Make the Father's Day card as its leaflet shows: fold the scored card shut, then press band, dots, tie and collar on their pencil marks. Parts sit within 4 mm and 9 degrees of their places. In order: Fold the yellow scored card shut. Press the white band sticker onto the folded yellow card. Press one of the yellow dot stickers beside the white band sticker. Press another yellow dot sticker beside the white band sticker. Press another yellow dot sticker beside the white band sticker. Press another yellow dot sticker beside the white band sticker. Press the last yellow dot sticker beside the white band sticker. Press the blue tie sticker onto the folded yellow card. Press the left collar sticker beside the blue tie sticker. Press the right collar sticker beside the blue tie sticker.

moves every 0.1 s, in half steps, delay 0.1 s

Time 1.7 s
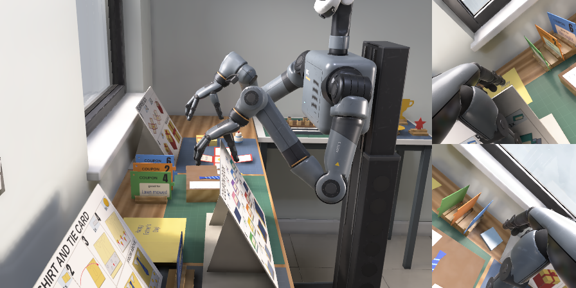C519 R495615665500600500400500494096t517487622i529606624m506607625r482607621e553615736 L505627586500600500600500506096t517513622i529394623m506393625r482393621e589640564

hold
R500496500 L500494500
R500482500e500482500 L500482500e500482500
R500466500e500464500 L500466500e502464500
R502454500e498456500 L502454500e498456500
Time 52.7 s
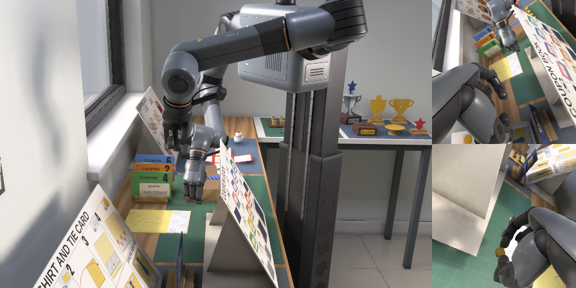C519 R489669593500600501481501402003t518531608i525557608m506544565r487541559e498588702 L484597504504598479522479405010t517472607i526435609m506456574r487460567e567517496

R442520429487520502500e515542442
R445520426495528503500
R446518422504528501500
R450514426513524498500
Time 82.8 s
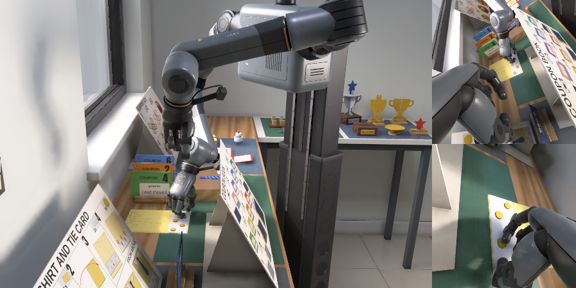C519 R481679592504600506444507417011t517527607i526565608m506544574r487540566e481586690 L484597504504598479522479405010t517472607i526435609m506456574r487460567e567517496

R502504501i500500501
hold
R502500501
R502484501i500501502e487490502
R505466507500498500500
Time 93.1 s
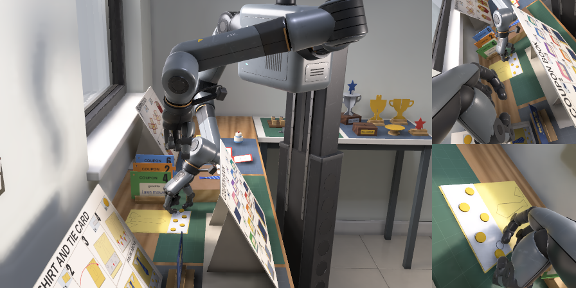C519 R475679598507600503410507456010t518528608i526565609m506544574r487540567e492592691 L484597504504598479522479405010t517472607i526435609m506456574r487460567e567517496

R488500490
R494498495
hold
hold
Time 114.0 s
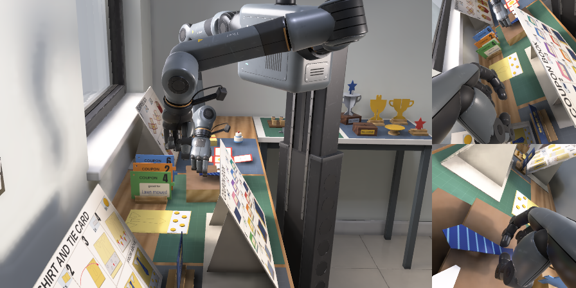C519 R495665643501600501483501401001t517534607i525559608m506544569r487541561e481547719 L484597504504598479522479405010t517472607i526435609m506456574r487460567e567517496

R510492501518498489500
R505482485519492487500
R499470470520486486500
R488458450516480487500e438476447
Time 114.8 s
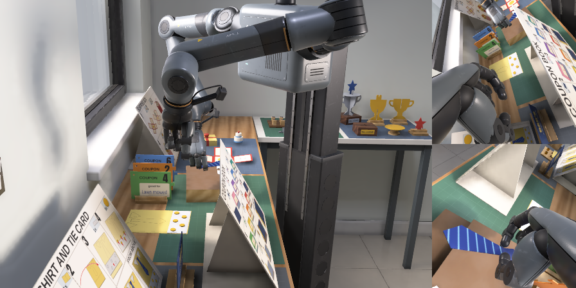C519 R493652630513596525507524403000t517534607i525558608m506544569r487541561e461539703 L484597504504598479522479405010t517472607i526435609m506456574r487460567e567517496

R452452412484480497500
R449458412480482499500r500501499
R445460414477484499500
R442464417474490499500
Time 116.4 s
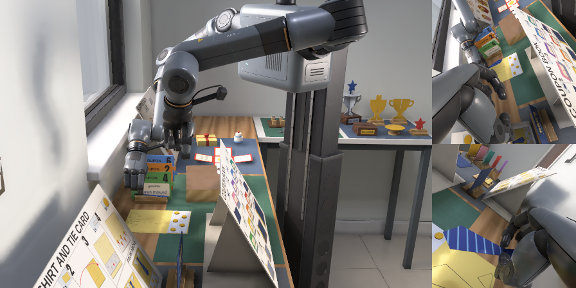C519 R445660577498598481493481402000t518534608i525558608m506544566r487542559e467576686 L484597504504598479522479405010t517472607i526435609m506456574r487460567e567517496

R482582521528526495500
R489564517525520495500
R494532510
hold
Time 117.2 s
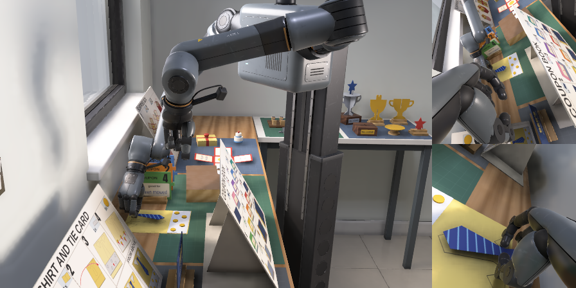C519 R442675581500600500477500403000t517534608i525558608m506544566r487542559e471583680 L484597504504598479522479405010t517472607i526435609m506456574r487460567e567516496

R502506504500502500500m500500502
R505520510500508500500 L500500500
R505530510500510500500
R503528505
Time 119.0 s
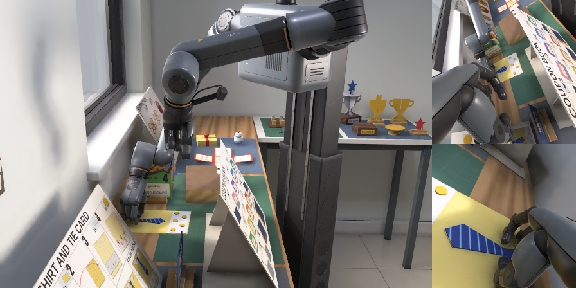C519 R443681582500600500472500404010t517528607i526565608m506544571r487541562e475587679 L484597504504598479522479405010t517472607i526435609m506456574r487460567e567517496

R500490500m500500503r500500503
R500492500t500502500i500499500
Ri500498500r500500501
hold
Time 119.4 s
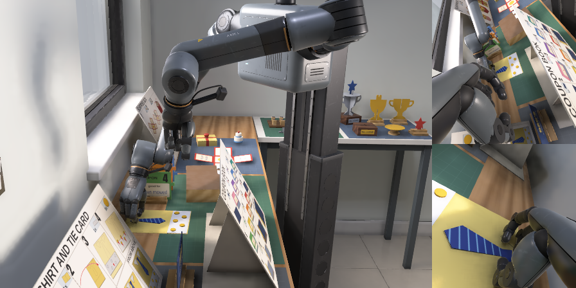C519 R443679582500600500472500404011t517527608i526567609m506544575r487540566e475586680 L484597504504598479522479405010t517472607i526435609m506456574r487460567e567516496

hold
R531502513507500498500i500499500
R557502522514500496500
R543506518
R513510506504500498500
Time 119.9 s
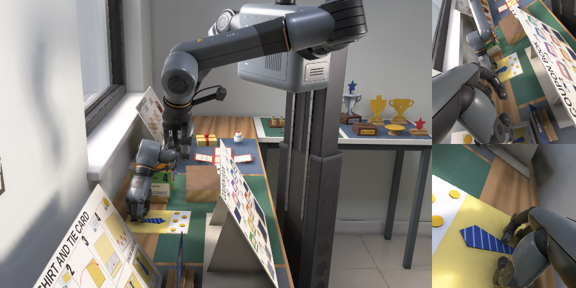C519 R449680585501600505472505404010t517528608i526565609m506544575r487540566e477587682 L484597504504598479522479405010t517472607i526435609m506456574r487460567e567516496

R503510500
R500508500
hold
Ri500502502
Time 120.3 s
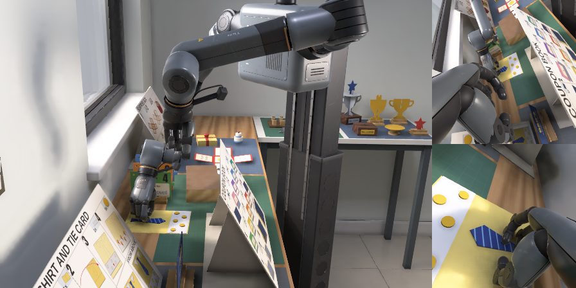C519 R451680585502600506472507404009t517528607i526563607m506544575r487540566e477587682 L484597504504598479522479405010t517472607i526435609m506456574r487460567e567516496

R502504504i500503503
R502488504
R507470504t500497500i501506502
R541460514506500500500t500492500i501509500
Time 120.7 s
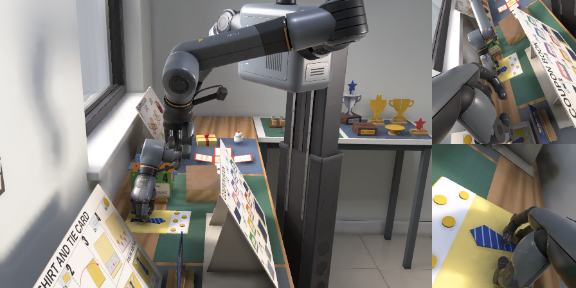C519 R451679586502600507472507404010t517528608i526565610m506544575r487540566e477587683 L484597504504598479522479405010t517472607i526435609m506456574r487460567e567517496

R579462528511500499500i501507499
R595462534511504502500
R598462536509508505500t500498500i500500499e546504547
R597466541508514506500
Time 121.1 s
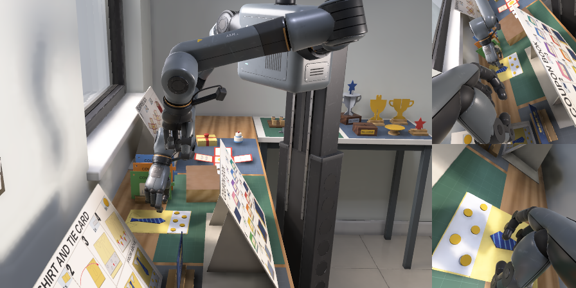C519 R465671591502599512470512405021t517521607i526573609m506544575r487540566e483586692 L484597504504598480522479405010t517472607i526435609m506456574r487460567e567517496

R593470542505522510500
R587474546502528510500
R580478548501532511500
R572484548498534511500e591498535
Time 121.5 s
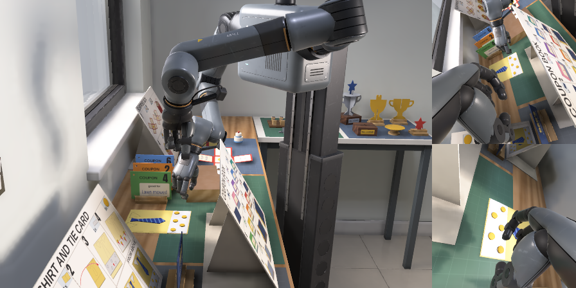C519 R484663601498599515454513412022t517520607i526573609m506544575r487540566e499588703 L484597504504598480522479405010t517472607i526435609m506456574r487460567e567517496

R563490549498536509500e583490532
R554498551499536507500e579484528
R550500553498536506500e576478525
R544504556496536505500e567474526
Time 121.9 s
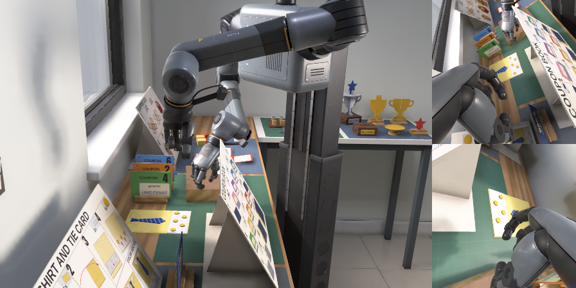C519 R498660612495599515431507428022t517520607i526573609m506544575r487540566e518585710 L484597504504598480522479405010t517472607i526435609m506456574r487460567e567517496

R542504559496536502500e557470525
R537506561496536502500e550466524
R533508563494536500500e545462525
R531508566493534499500e536460526
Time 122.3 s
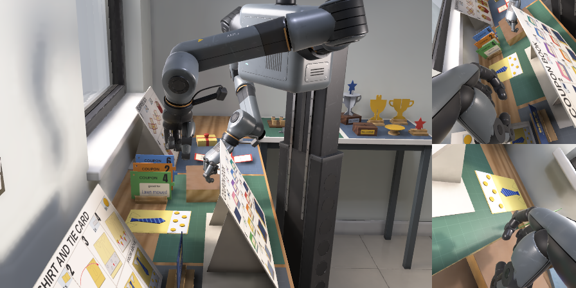C519 R507661625497599513414503450022t517520607i526573609m506544575r487540566e532579716 L484597504504598480522479405010t517472607i526435609m506456574r487460567e567517496

R527508567493534499500
R521508568491536498500
R518508568491536498500
R508508570493536499500
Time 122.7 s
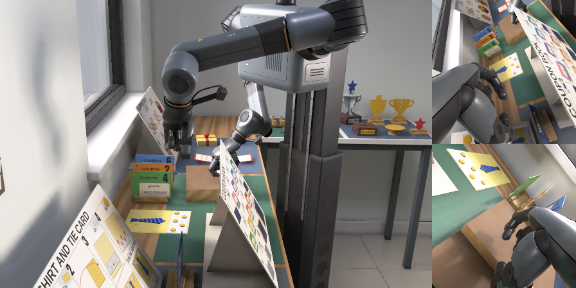C519 R513663640501600506403502475022t517520607i526573609m506544575r487540566e539569722 L484597504504598479522479405010t517472607i526435609m506456574r487460567e567517496

R500506568493536502500e492468519
R489502565495536503500e476474519
R479498556497532503500e477480515
R484498534499520502500e484490507
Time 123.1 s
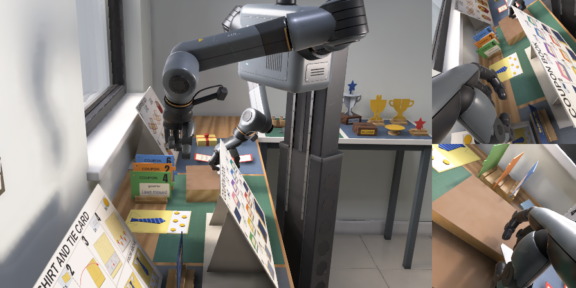C519 R513664655501600500400501502022t517520607i526573609m506544575r487540566e538561726 L484597504504598479522479405010t517472607i526435609m506456574r487460567e567517496

hold
hold
R501500498502500501500
hold
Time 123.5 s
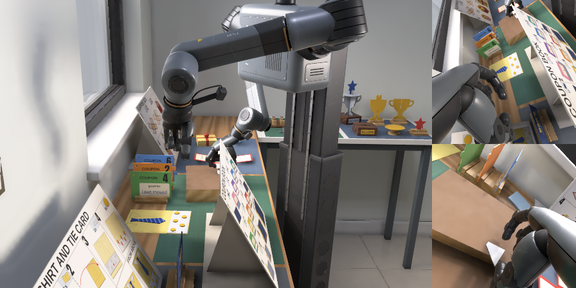C519 R511664659500600499401500511022t517520607i526573609m506544575r487540566e536560727 L484597504504598479522479405010t517472607i526435609m506456574r487460567e567517496

hold
R499512502
R497522503501502498500
R499524502
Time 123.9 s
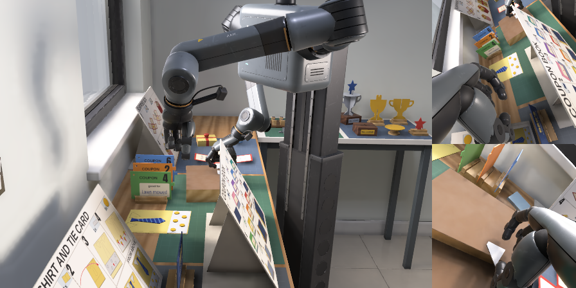C519 R511665659500600500401500511022t517520607i526573609m506544575r487540566e536561727 L484597504504598479522479405010t517472607i526435609m506456574r487460567e567517496

R500522500
R499512502
R500504500
R500504500500500500500i500501502
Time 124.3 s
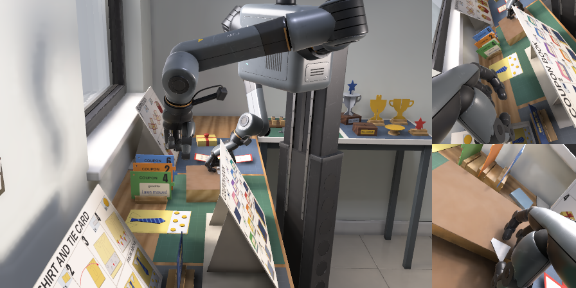C519 R511669659500600500401500512021t517520607i526572608m506544575r487540566e537563725 L484597504504598479522479405010t517472607i526435609m506456574r487460567e567517496

hold
Ri500499502
R502502501i500496501
R502500501
R503500500i499496500
Ri499495500
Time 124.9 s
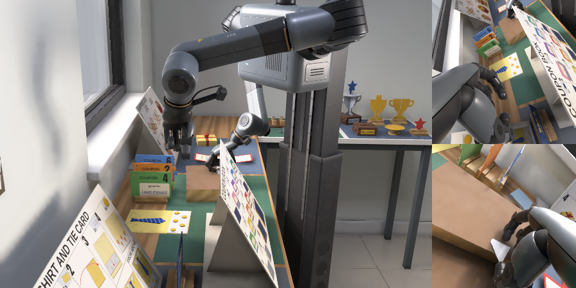C519 R511668659500600500401500512020t517520607i526569609m506544575r487540566e537563725 L484597504504598479522479405010t517472607i526435609m506456574r487460567e567517496

hold
Ri499496500
Ri499496500
Rt500502500i500499500
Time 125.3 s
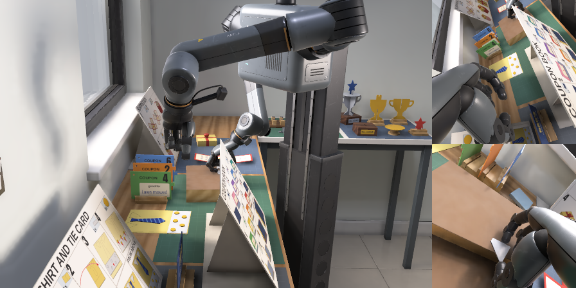C519 R511668659500600500401500512018t517520607i526565609m506544575r487540566e537563725 L484597504504598479522479405010t517472607i526435609m506456574r487460567e567517496

Rt501504500i500497499m500500497r500500498
R502498501r500500497
R500494500t500504499i499496499m500500497
R500490500i500495498m500500497r500500497
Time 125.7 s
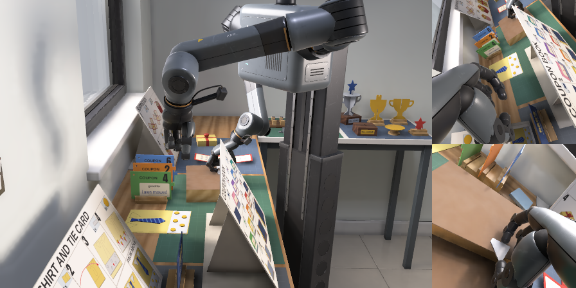C519 R511668659500600500401500512016t518522608i526566609m506544572r487540564e537563726 L484597504504598479522479405010t517472607i526435609m506456574r487460567e567517496

R500486500m500500497r500500497
R500482500m500500497
R500488500m500500497r500500497
R500496500
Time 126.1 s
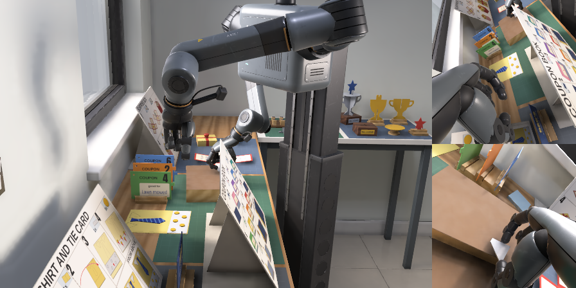C519 R511665659500600500401500512016t517523608i526566610m506544569r487540561e537561726 L484597504504598479522479405010t517472607i526435609m506456574r487460567e567517496

Rm500500497r500501498
hold
R497498497499502502500
R480484483496514507500
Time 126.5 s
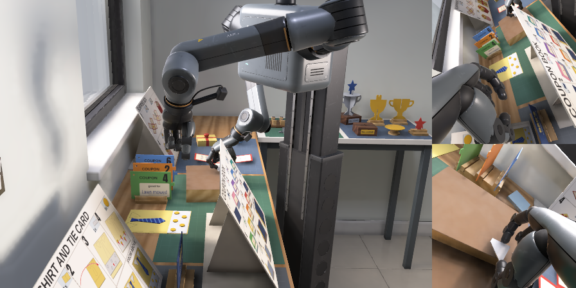C519 R511665659500600500401500512016t517523608i526566610m506544566r487541559e537561727 L484597504504598479522479405010t517472607i526435609m506456574r487460567e567517496

R465468467494526513500
R457462461494530516500e524532478
R453460457494530516500
R448460453494530516500
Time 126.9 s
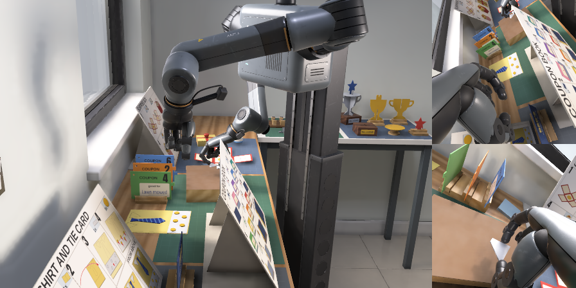C519 R503658652490599497405491531016t517523608i526566610m506544565r487541559e541565723 L484597504504598479522479405010t517472607i526435609m506456574r487460567e567517496

R444460452496530517500
R438458447496528517500
R433460440495524515500e502566439
R430462437494516510500e485564440
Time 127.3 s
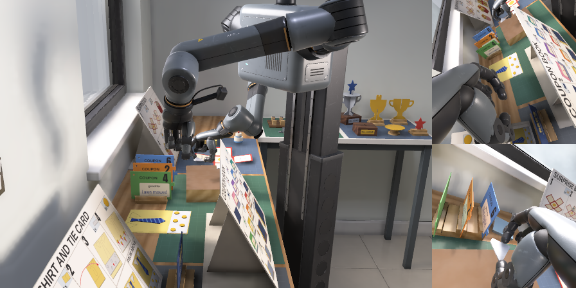C519 R489648641477597497416482552016t517523608i526566610m506544565r487541559e547577713 L484597504504598479522479405010t517472607i526435609m506456574r487460567e567517496

R428466436495506506500e476558445
R428472436495492503500e463546458
R429478439493480499500e451536471
R434486441492472494500e446526486
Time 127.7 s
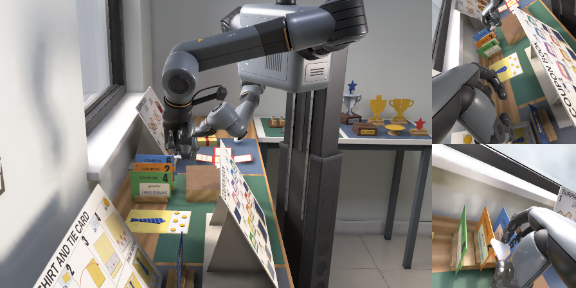C519 R473641626474596492417481553016t517523608i526566610m506544565r487541559e541589701 L484597504504598479522479405010t517472607i526435609m506456574r487460567e567517496

R442492448495468490500e444516492
R448496450497466492500e444512492
R450504447498466490500e444514489
R447514442501468490500e436518477
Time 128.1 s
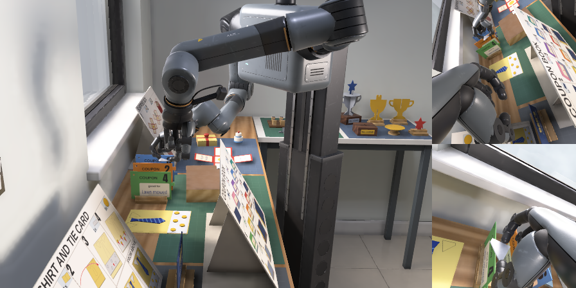C519 R461640614483597484406489531016t517523608i526566610m506544565r487541559e529594698 L484597504504598479522479405010t517472607i526435609m506456574r487460567e567517496

R447524436503470490500e431518464
R448538432505476491500
R450550429506484492500
R458560430510492495500
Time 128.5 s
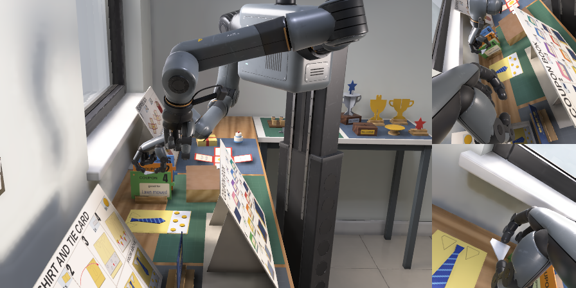C519 R449647599494599485401496511016t517523608i526566610m506544565r487541559e515599690 L484597504504598479522479405010t517472607i526435609m506456574r487460567e567516496

R465568433510500495500 L500500500
R471574436510506495500
R474580438511510496500e464508404
R480584441511514496500e454496403
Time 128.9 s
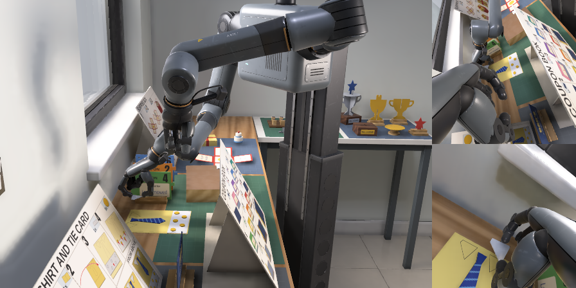C519 R442663584498600494401499511016t517523608i526566610m506544565r487541559e505603671 L484597504504598479522479405010t517472607i526435609m506456574r487460567e567517496

R483580449510514495500e446484409
R489548470507510498500e464486443
hold
hold
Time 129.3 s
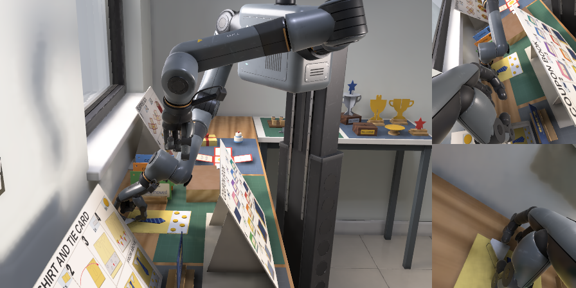C519 R439676575500600501402500518016t517523608i526566610m506544565r487541559e495601652 L484597504504598480522479405010t517472607i526435609m506456574r487460567e567517496

hold
hold
hold
R499514502500504500500
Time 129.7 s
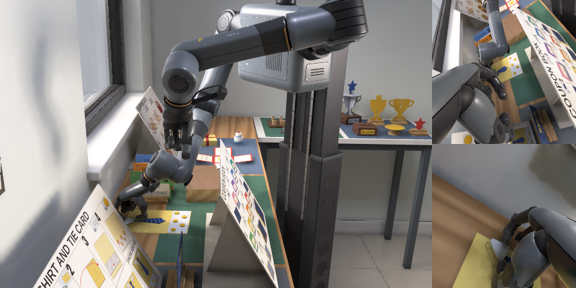C519 R439676575500600500402500518016t517523608i526566610m506544565r487541559e495601652 L484597505504598479522479405010t517472607i526435609m506456574r487460567e567517496

R499526504500508500500
R500526503500506500500
R500520500
R502514501
